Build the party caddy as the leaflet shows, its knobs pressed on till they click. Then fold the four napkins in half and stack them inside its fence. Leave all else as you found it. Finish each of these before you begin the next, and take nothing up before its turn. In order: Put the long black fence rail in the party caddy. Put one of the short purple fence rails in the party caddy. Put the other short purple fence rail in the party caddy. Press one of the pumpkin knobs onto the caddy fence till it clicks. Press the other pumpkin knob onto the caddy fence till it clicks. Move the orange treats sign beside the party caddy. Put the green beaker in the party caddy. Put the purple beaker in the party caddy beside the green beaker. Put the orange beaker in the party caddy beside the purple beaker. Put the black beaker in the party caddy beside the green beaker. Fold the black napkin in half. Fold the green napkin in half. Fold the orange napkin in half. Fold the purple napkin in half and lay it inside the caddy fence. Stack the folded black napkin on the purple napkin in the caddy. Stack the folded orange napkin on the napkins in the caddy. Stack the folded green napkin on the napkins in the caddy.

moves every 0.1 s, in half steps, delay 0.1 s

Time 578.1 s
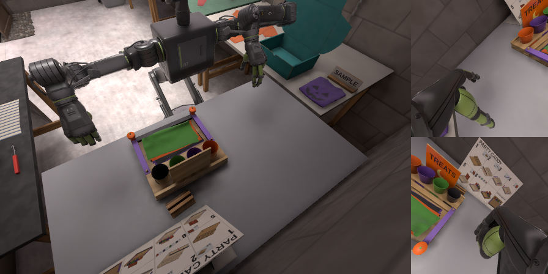C556 R411627340500600500553500415000t521544581i517548624m506544574r490540566l477539559e367623411 L548630423500600500460500592096t515512623i524394624m506394625r490460566l479461560e596598496

Rt496481538i497538504
Rt494454540i498549499l501500500
Rt495450525i500540495
Rt498463506l501500500
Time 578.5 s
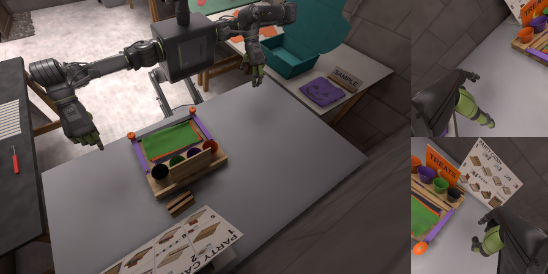C556 R411627340500600500553500415036t516516623i515589628m506544574r490540566l478539559e367623411 L548630423500600500460500592096t515512623i524394624m506394625r490460566l479461560e596598496

Rt499482498
Rt500493498i500506498
hold
hold
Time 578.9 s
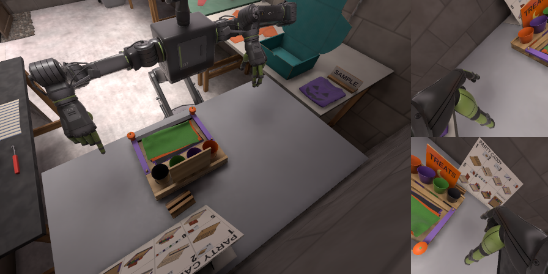C556 R411627340500600500553500415069t515488623i515602625m506544574r490540566l478539559e367623411 L548630423500600500460500592096t515512623i524394624m506394625r490460566l479461560e596598496

hold
hold
hold
hold
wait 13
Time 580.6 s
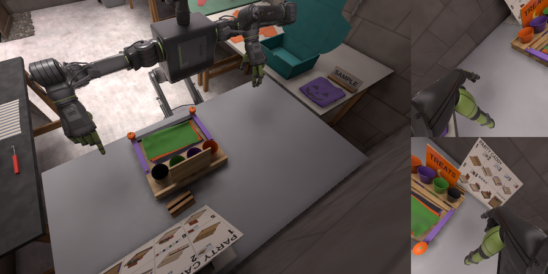C556 R411627340500600500553500415070t515488623i515604624m506544574r490540566l478539559e367623411 L548630423500600500460500592096t515512623i524394624m506394625r490460566l479461560e596598496

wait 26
R505500502498498501500t500510502i500495501
R513502502496494502500t500517502i500488501
R522506507493488504500t500516501i500488500
R530510509489482506500t500511500i500493499
R532514510488480506500t500510499i500492499
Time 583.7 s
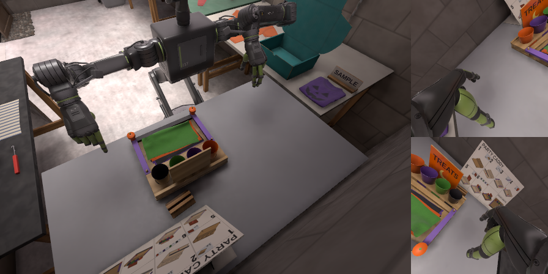C556 R414628340498600497557499418050t515503625i515592626m506544574r490540566l478539559e367623412 L548630423500600500460500592096t515512623i524394624m506394625r490460566l479461560e596598496

R534514509488478506500t500514500i500488500
R537516510488476506500t500513500i500488500
R540516511488476506500t500511500i500488500
R540516511488476506500t500509500i500488500
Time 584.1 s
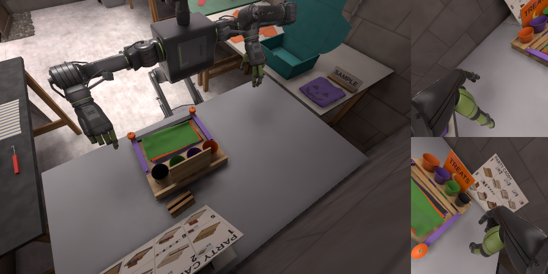C556 R421632342494599487569494428029t515517624i515580625m506544574r490540566l478539559e366624413 L548630423500600500460500592096t515512623i524394624m506394625r490460566l479461560e596598496

R540516511486476507500t500508500i500488500
R540516511486476507500t500499500i500499500
R537516510488476506500t500505499i500494499m500500499r500500499l501500499
R537516510488476506500t500500499i500498500m500501500l501500500
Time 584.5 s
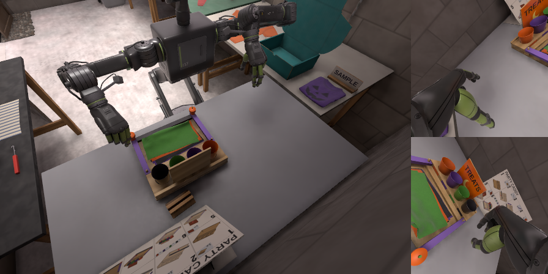C556 R429636343492597476581492442015t515526624i515568625m506543574r490540566l478539559e365624414 L548630423500600500460500592096t515512623i524394624m506394625r490460566l479461560e596598496

R539516509488476506500t500507499i500492499m500500499l500500499
R537516510488478506500t500502500i500499500m500500501r500500501l500500501
R535516511488478506500t500503500i500497499m500499500r499500500l500500501
R532516510489480506500t500500501i500501501m500500501
